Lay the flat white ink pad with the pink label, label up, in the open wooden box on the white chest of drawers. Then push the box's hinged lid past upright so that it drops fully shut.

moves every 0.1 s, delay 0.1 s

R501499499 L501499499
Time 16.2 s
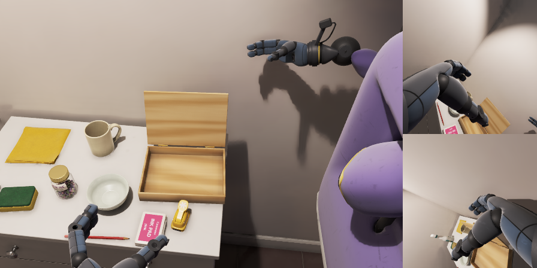C546 R540624444407504464467534588082t517489604i526592607m507592607e649631396 L476607310529519594594511469082t517511604i526408607m507408607e544634229

R497502496502498499500
R491506491504496498500
R484511485508493497500
R477515479510491496500
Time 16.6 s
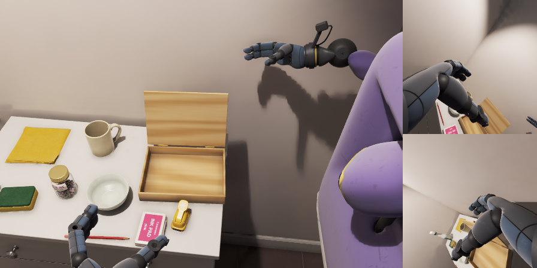C546 R536627441409509459463529588082t517489604i526592607m507592607e648632398 L476607310529519594594511469082t517511604i526408607m507408607e544634229

R474518476512489495500
R472519475513488495500
R472520475513488495500
R471520475513488495500
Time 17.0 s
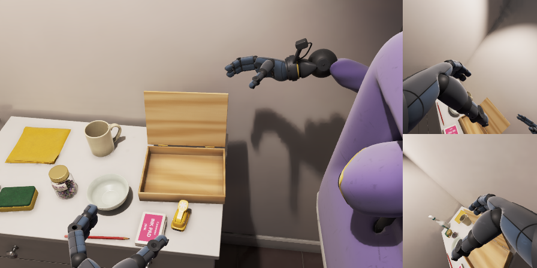C546 R522637429420527446448515584082t517489604i526592607m507592607e641634404 L476607310529519594594511469082t517511604i526408607m507408607e544634229

R471519474513488495500
R472519473513488495500
R472520473512488494500
R471519474512489494500
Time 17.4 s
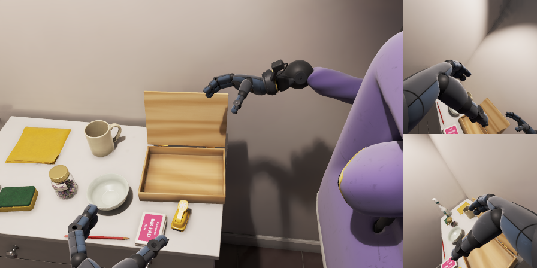C546 R510647418434544440435505575082t517489604i526592607m507592607e630636410 L476607310529519594594511469082t517511604i526408607m507408607e544634229

R471519474513489495500
R471519473513488495500
R471520472513488495500
R471519473513488495500
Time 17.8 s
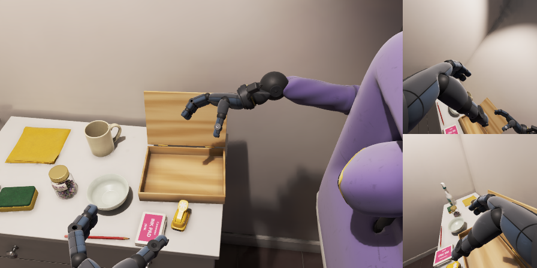C546 R498655408446559439424497565082t517489604i526592607m507592607e615639413 L476607310529519594594511469082t517511604i526408607m507408607e544634229

R472520472513488495500
R472520472513488495500
R472521472513488495500
R473522472513488494500
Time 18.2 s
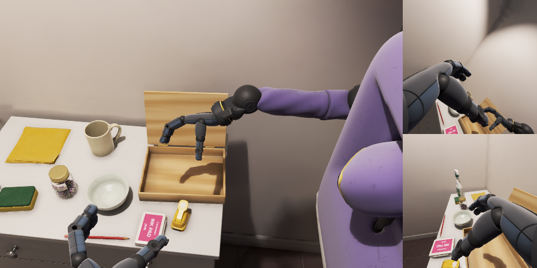C546 R486666397462574444413493549082t517489604i526592607m507592607e598640413 L476607310529519594594511469082t517511604i526408607m507408607e544634229

R474523472513488495500
R475524473513488495500
R476526473513488495500
R477527474513488495500
